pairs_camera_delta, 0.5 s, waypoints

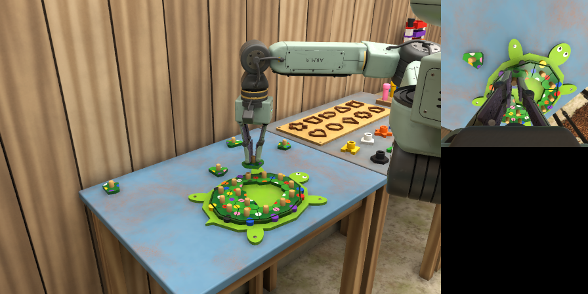R 84 18 957, 3 91 42, 96 9 -25, 10. Base. Camera 497, -3 -91 -41

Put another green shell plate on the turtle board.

position x=-8 y=+38 z=-36 rotation rx=-1.2 ry=-26.3 rz=-11.8 grip=-4 | base forward=+0 left=+0 turn_left=+0.0
